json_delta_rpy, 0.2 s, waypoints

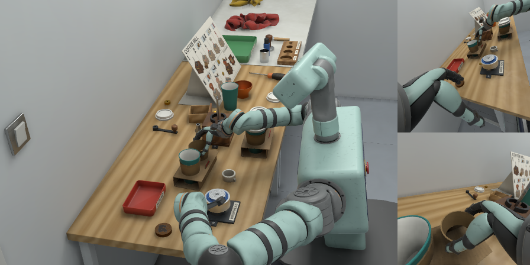R 500 -370 82, 51 34 -79, 56 -83 0, 70, tips 13 -2 104, 18 79 105, 4 81 105. L 386 116 161, -24 -24 -94, -71 71 0, 81, tips 12 11 103, 18 -89 104, 3 -90 105. Base. Camera 72 1201 1182, 22 -81 -54, -97 -22 -6

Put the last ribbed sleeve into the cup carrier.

{"right": {"position": {"x": -0.1, "y": 0.0, "z": 0.0}, "grip": 0.83, "thumb": {"thumb_x": 0.1, "thumb_y": 2.0, "thumb_z": 0.3}, "index": {"index_x": -0.2, "index_y": -1.9, "index_z": 0.2}, "middle": {"middle_x": 0.0, "middle_y": -0.3, "middle_z": -0.8}}, "left": {"position": {"x": 0.0, "y": -0.3, "z": 0.0}, "rotation": {"roll": -0.1, "pitch": 0.3, "yaw": 0.9}, "thumb": {"thumb_x": 0.1, "thumb_y": 0.4, "thumb_z": 0.1}, "index": {"index_x": 0.7, "index_y": -1.5, "index_z": 0.0}, "middle": {"middle_x": 0.1, "middle_y": -0.6, "middle_z": -0.1}}, "base": {"forward": -0.1, "left": 0.2, "turn_left": 0.0}}
